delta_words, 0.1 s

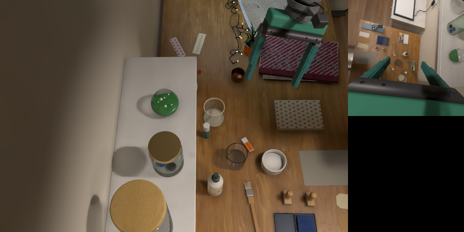R 191 790 521, -25 89 -38, -97 -24 7, 111. Camera 827, -6 88 47, 100 7 0

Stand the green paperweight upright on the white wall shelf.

R left 14 up 6 near 3 tipaway 3 ccw 5 tipleft 3 close 6
